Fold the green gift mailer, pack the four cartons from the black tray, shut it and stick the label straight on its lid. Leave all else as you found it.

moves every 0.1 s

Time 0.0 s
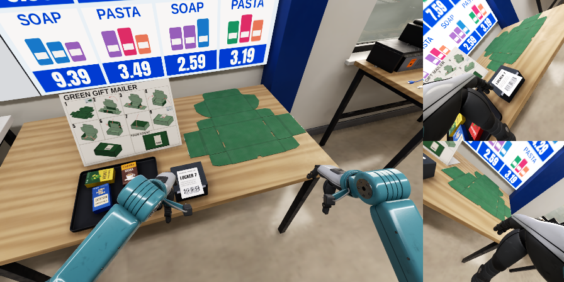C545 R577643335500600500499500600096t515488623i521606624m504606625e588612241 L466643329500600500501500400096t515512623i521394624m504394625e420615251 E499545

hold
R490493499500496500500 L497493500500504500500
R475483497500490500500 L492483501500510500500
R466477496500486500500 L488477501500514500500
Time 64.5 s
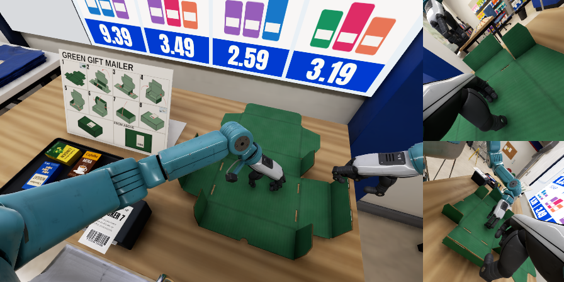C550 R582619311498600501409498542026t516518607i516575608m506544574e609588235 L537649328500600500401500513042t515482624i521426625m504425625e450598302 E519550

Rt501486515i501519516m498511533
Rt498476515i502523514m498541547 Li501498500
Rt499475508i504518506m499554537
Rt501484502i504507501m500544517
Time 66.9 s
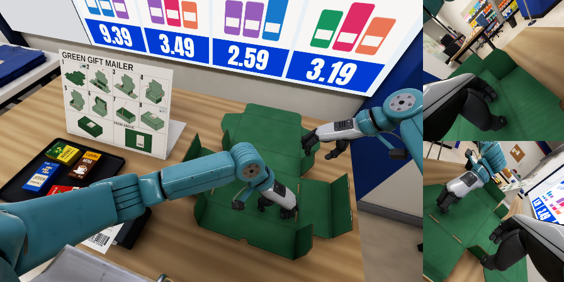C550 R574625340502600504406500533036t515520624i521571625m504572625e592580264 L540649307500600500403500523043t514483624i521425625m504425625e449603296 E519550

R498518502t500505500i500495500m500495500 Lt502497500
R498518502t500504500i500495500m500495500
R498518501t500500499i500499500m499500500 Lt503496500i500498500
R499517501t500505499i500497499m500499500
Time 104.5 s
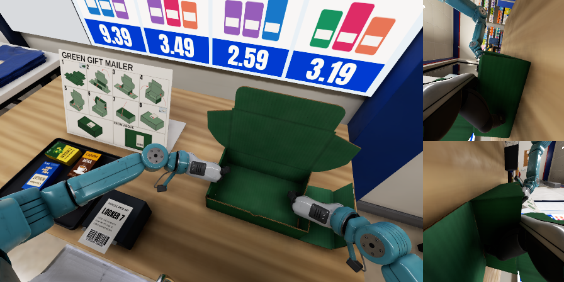C550 R561648316519573566405495532000t514542624i519554625m504553625e593606210 L505643336554571545418533547008t514479623i524456623m503455624e405601286 E519550

L493506502503500494500
Rt503524489i501480490
Li496508497m501508495
hold
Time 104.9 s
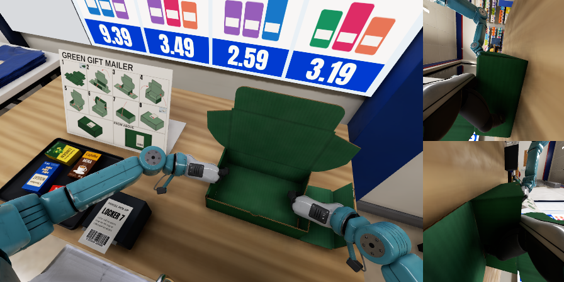C550 R561648316519573566405495532000t514542624i520554625m504553625e593606210 L505643336556568546419535547009t514478623i521455624m505454625e405603283 E519550

Ri500481491 Lt506488498i497511495m501509494
hold
hold
L496505502500500501500t505491499i498507497m502509494e498498502
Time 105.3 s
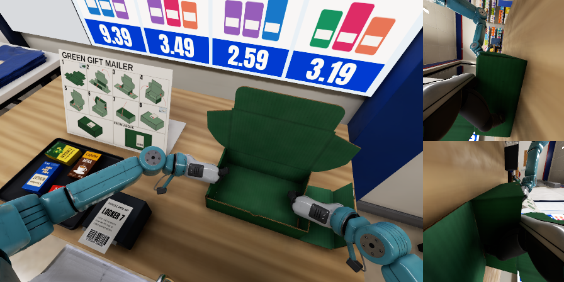C550 R561648316519572566406495532000t514542624i520554625m504553625e593606210 L505643336556568547419534547008t514478623i522455624m503454625e405603283 E519550

L498506501501500503500t505493499i498506497m502508494e497496504
L499508501t505495499i498505497m502507495
L498510501500500501500t504496500i499505498
L498511501m502505497
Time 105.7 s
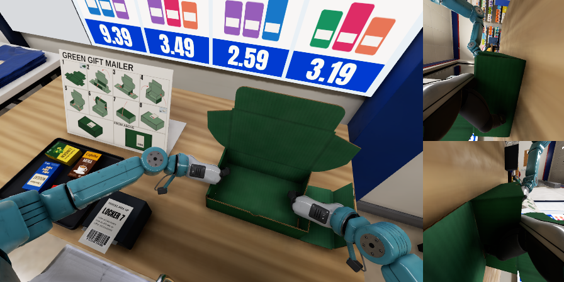C550 R561648316519572566405495532000t514542624i520554625m504553625e593606210 L505644336554569548418531548009t514480623i521456623m504456624e405601285 E519550

Lt504496500i500503499
L497510501t501496500i499505498m500502500
hold
L498509501
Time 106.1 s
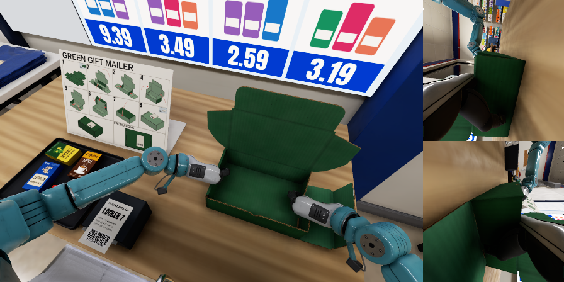C550 R562648316519572566405495532000t514542624i520554625m504553625e593606210 L505644336554570547418532547009t514480624i520456623m504455625e405601285 E519550

Li500504498
hold
Lt502495500
Lm501502499
L498507501t502486497i498509495m501505497
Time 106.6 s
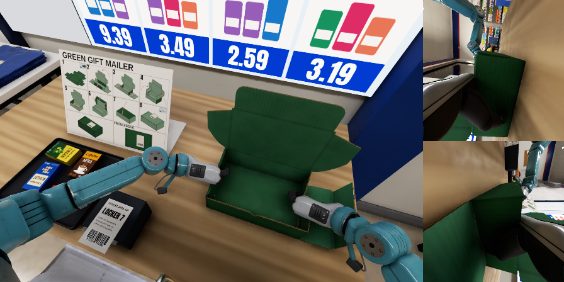C550 R562648316519572566405495532000t514542624i520554625m504553625e593606210 L505644336554570547418532547009t514480624i521456623m504455625e405601285 E519550

L498504501t504474493i497516491m501508495
L498502501t504473492i497517491m501509494
L498502501
Lt504473491
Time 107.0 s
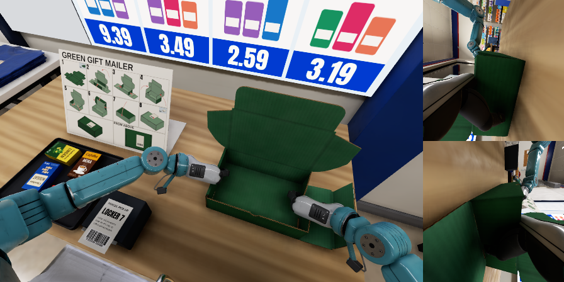C550 R561648316519572566405495532000t514542624i520554625m504553625e593606210 L505644336553570547417531547005t514477623i520458623m505457624e405601285 E519550

Li497517490
hold
hold
L498504501500500496500
L498506501499500493500
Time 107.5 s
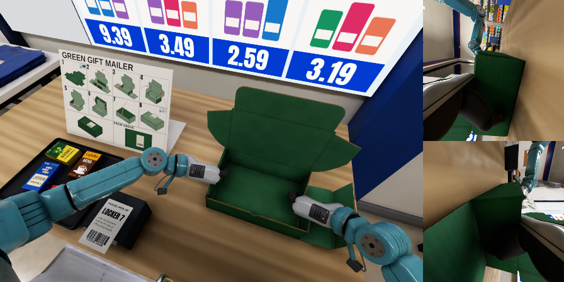C550 R561648316519572566405495532000t514542624i520554625m504553625e593606210 L505644336554569547418534546005t514477623i521458623m505457624e405602284 E519550

L498508501
L499511501i497515491
L499512501
L499514501
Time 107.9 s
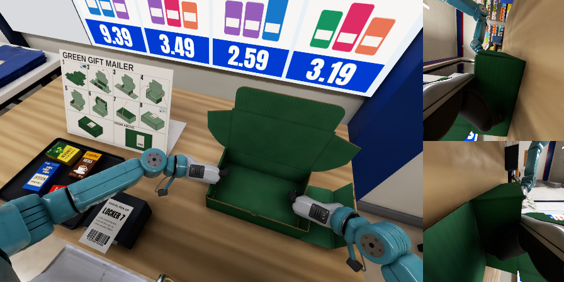C550 R562648316519572566405495532000t514542624i520554625m504553625e594606210 L505645336555569547418536545005t513477623i521459622m505457624e406603283 E519550

L500514500503502502500
L500514500504502505500
hold
L500513500503502500500
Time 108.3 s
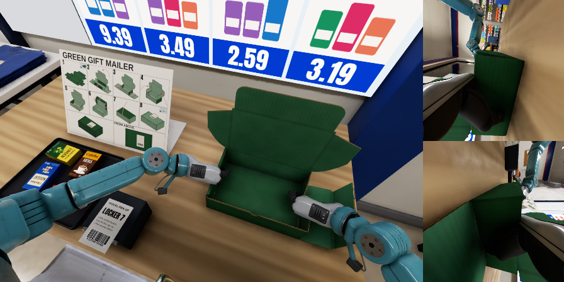C550 R562648316519572566405495532000t514542624i520554625m504553625e594606210 L505645336552571547417531546004t512476623i521458623m505456624e405601286 E519550

hold
hold
hold
L501515500503501503500
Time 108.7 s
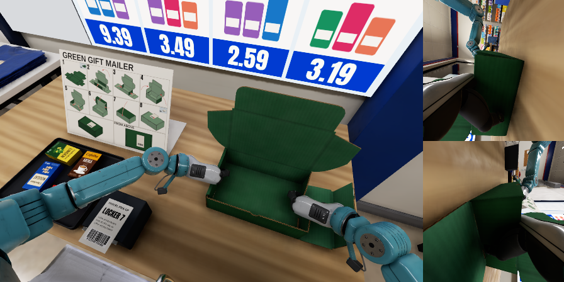C550 R562648316519572566405495532000t514542624i520554625m504553625e594606210 L505645336552571547417530546004t512476623i521458623m505456624e405601286 E519550

L501516500505501507500e501498506
L501517500505501508500e501496507
L501517500505501508500
L501516499506501509500
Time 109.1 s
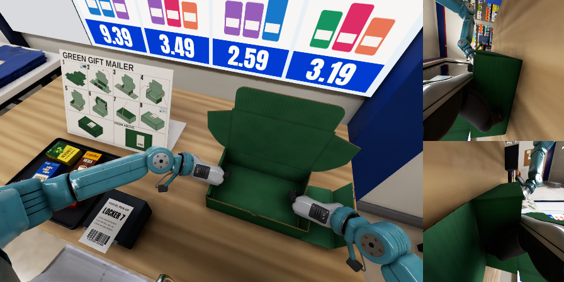C550 R562648316519572566406495532000t514542624i520554625m504553625e594606210 L505646336543575551414517548004t513476622i521457623m505457624e405598291 E519550

L500516500505501508500
L500515500503500505500
L499515500502500501500
L498514500498501493500
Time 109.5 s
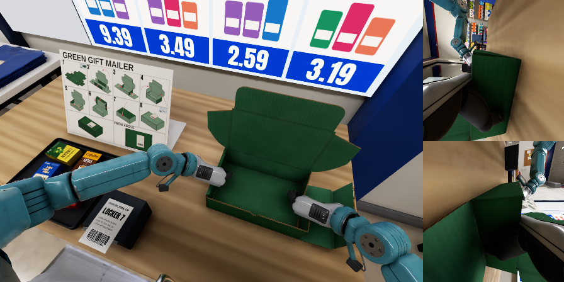C550 R562648316519572566405495532000t514542624i520554625m504553625e594606210 L505646336540575553413512549004t513476622i521457623m505457623e406598291 E519550

L498513500495501486500
L498513501495500485500
L498513501497501487500
L498514501499502491500
